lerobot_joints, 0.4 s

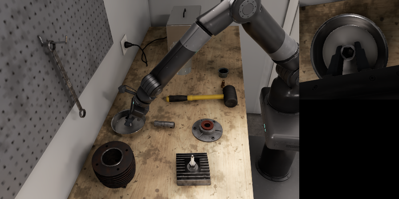R joints -19 35 6 97 -38 18 47, 722 265 898, 56 10 -83, 17 -99 0, 25. Camera 381 945 1658, 24 -71 -66, -97 -22 -12
{"j1.pos": -19.2, "j2.pos": 35.4, "j3.pos": 6.3, "j4.pos": 96.6, "j5.pos": -38.1, "j6.pos": 17.9, "j7.pos": 46.8, "grip.pos": 23}

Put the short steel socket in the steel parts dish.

{"j1.pos": -19.3, "j2.pos": 35.5, "j3.pos": 6.1, "j4.pos": 96.6, "j5.pos": -38.1, "j6.pos": 17.7, "j7.pos": 46.9, "grip.pos": 45}
